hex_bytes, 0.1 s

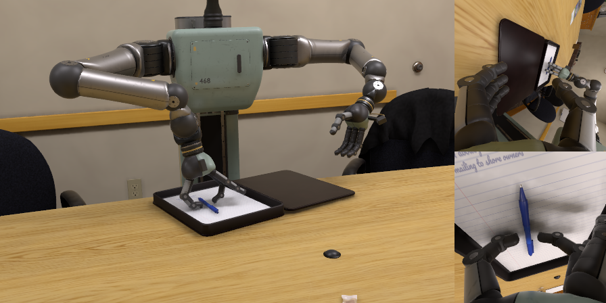R -66 447 1264, 25 96 -12, 89 -18 42, 28, tips 0 -27 129, 23 102 130, 0 19 130, -23 98 133. L 333 326 1458, -61 58 -55, -43 -82 -39, 77, tips 0 48 145, 23 -46 147, 0 -47 147, -23 -46 147. Camera 465, -1 23 97, 100 4 0

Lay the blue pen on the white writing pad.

7E8810789800800800C2B80081480B800800800800800800800800800800800800800800800635800800800800800800800800800800800800
